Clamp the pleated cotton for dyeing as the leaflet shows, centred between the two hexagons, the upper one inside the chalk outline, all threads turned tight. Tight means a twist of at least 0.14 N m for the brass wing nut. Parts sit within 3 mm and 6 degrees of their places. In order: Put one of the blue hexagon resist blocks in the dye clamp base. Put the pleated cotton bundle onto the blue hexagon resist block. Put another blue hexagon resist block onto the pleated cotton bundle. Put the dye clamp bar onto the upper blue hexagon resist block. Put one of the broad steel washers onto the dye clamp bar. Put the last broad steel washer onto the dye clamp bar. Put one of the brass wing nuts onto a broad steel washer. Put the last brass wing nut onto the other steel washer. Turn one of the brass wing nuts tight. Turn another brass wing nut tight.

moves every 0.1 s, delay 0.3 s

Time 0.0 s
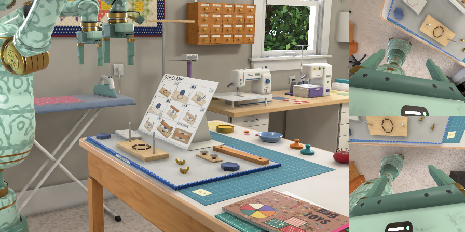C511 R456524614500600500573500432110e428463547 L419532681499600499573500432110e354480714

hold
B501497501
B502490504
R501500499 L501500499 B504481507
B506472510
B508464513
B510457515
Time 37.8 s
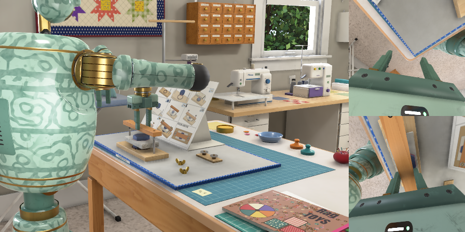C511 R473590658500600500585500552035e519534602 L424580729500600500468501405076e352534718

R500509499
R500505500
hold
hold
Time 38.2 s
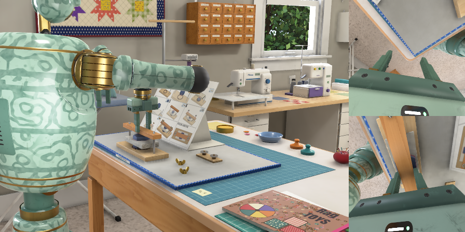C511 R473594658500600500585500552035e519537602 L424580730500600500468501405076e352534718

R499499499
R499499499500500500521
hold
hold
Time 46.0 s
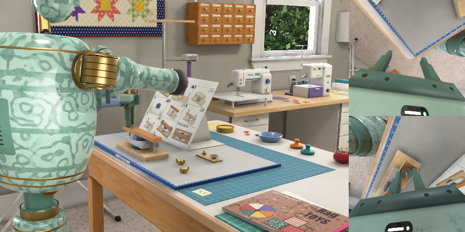C511 R458593682500600500523500597029e502541625 L424580730500600500468501405076e352534718

R500499500499500500517
hold
R500500500500500500500
hold
R500492499
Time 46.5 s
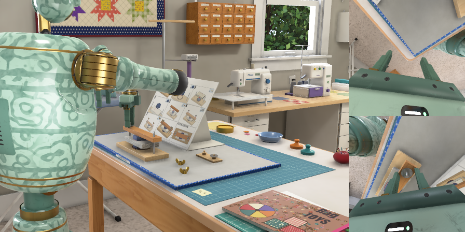C511 R458593682500600499523501597046e502541626 L424580729500600500468501405076e352534718

R500480499
R508471495
R521469487
R535476479
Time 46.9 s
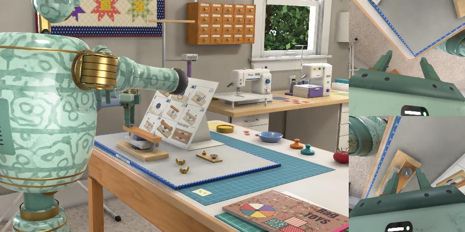C511 R458589682500600500523500597046e503539626 L424580729500600500468501405076e352534718

R544489474
R547499472e527505459
R548505471
R548507471
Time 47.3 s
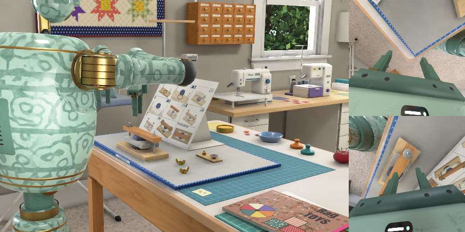C511 R471580674500600500523500597046e512532615 L424580729501600500468501405076e352534718

R549508472
R548510472
R547510472
R547511472500499499500
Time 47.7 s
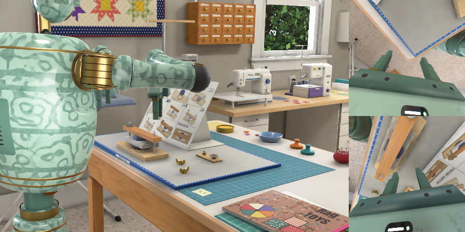C511 R492582662500600500523500597046e521535596 L424580729501600500468501405076e352534718

R547511472
R547512472
R547513472
R546514473
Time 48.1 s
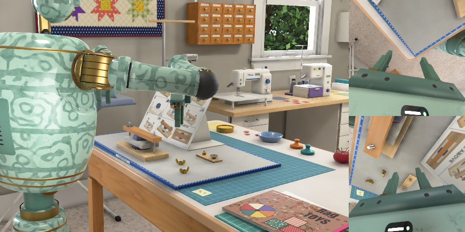C511 R512587649500600500522500598046e524538578 L424580729501600500468501405076e352534718

R544515474500500500500
R536517479
R523518486
R511514493
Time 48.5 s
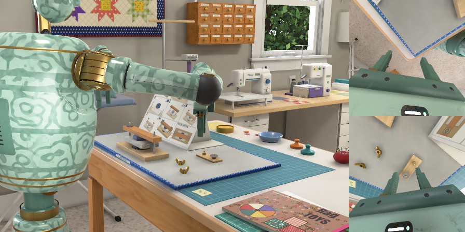C511 R532593637499600500522500598046e524540566 L424580729501600500468501405076e352534718

R504506498
hold
hold
hold
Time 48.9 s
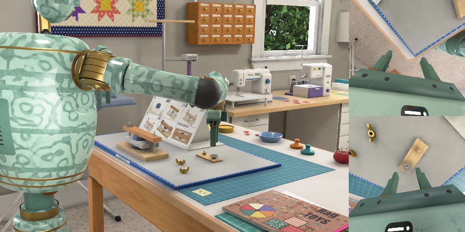C511 R539599633500600500522500598046e524542563 L424580729500600500468501405076e352534718

hold
R499508500
R499516500
R499520500
R500520500
R500516500
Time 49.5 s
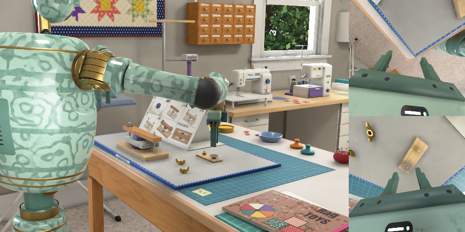C511 R539602633500600500522500598046e523543563 L424580729500600501468501405076e352534718

R499512500
R500506500
R500502499
hold
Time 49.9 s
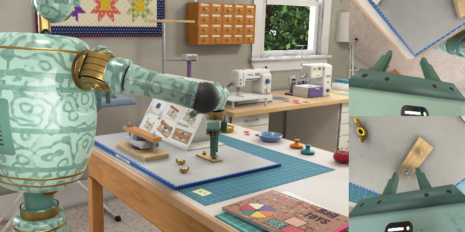C511 R539610634500600500522500598046e523546564 L424580729500600500468501405076e352534718

hold
R499499500500500500472
hold
hold
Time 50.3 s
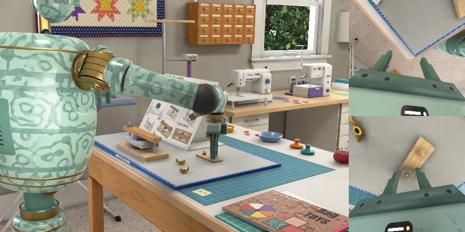C511 R539611633500600500522500598046e523546564 L424580729500600500468501405076e352534718

hold
R500498500
R499488500
R494476500
R478471501
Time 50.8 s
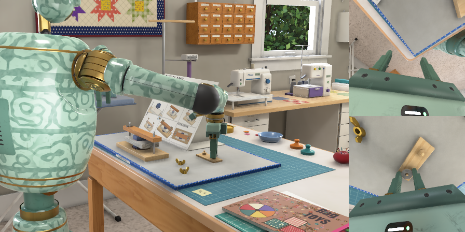C511 R539611633500600500522500598029e523546564 L424580729500600500468501405076e352534718

R463472503
R453475504
R449478504
R448480504
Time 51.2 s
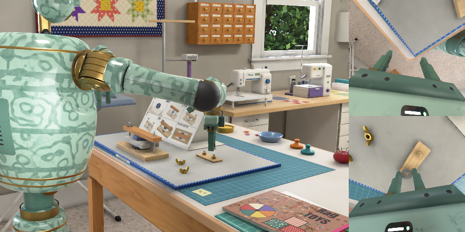C511 R533601634500600500522499598029e524542562 L424580729500600500468501405076e352534718

R447481505
R446482505
R446483505
R447485505499501501500
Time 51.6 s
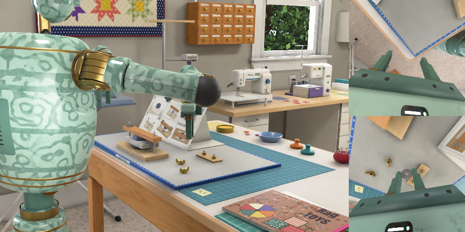C511 R511592637501600500522499598029e524539567 L424580729500600500468501405076e352534718

R451489504
R462498503
R476506502
R488505501
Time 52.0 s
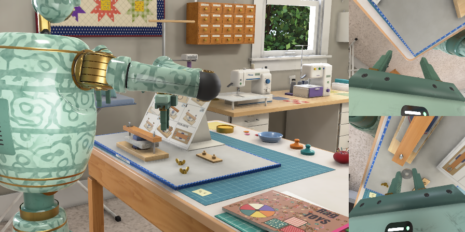C511 R489585639500600500523500597029e525536579 L424580729500600500468501405076e352534718

R496502500
hold
hold
R506501498
